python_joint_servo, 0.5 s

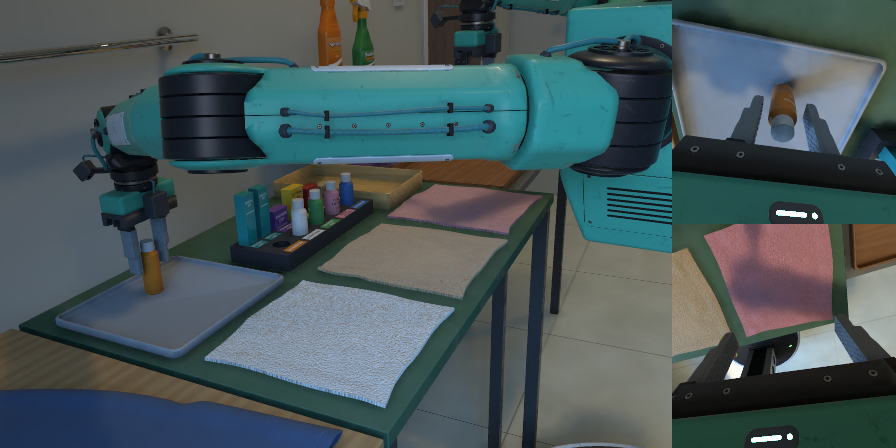R joints 114 60 -92 126 -69 98 -113, 431 -255 989, 0 0 -100, 0 -100 0, 110. L joints 96 44 -105 72 98 -80 32, 708 369 809, 0 -1 -100, 10 -100 1, 46. Torso joints 493. Base. Camera -68 942 1173, 55 -77 -33, -82 -57 -6
right.servo_j([1.992, 1.046, -1.610, 2.202, -1.208, 1.706, -1.965])
right.gripper.move(0.110)
left.servo_j([1.670, 0.775, -1.835, 1.258, 1.703, -1.400, 0.562])
left.gripper.move(0.046)
torso.move(0.493)
base.move(0.000, 0.000, 0.000)

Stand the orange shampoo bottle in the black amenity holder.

left.servo_j([1.670, 0.775, -1.835, 1.257, 1.703, -1.401, 0.561])
left.gripper.move(0.038)
